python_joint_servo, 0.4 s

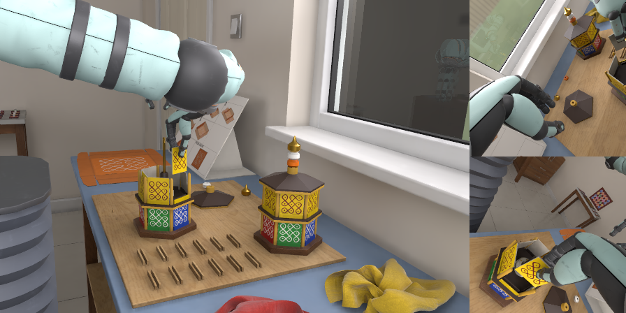R joints 77 23 -66 75 130 -82 -38, 438 73 198, -1 1 -100, -50 87 1, 0, tips 12 36 104, 17 45 105, 4 46 105. L joints 33 80 -22 123 92 -73 44, 451 288 272, 0 0 -100, -91 42 0, 23, tips 13 -22 104, 17 -57 105, 4 -57 105. Torso joints 274. Base. Camera 172 -770 415, 41 88 -25, 91 -42 3
right.servo_j([1.348, 0.397, -1.159, 1.308, 2.262, -1.428, -0.659])
right.gripper.move(0.000)
right.move_thumb(0.012, 0.036, 0.104)
right.move_index(0.017, 0.045, 0.105)
right.move_middle(0.004, 0.046, 0.105)
left.servo_j([0.568, 1.405, -0.389, 2.146, 1.609, -1.281, 0.774])
left.gripper.move(0.023)
left.move_thumb(0.013, -0.022, 0.104)
left.move_index(0.017, -0.057, 0.105)
left.move_middle(0.004, -0.057, 0.105)
torso.move(0.274)
base.move(0.000, 0.000, 0.000)

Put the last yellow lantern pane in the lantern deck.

right.servo_j([1.305, 0.434, -1.142, 1.379, 2.184, -1.344, -0.662])
right.move_thumb(0.013, 0.048, 0.100)
right.move_index(0.017, 0.038, 0.103)
right.move_middle(0.004, 0.044, 0.104)
left.move_thumb(0.013, -0.021, 0.104)
left.move_middle(0.003, -0.057, 0.105)
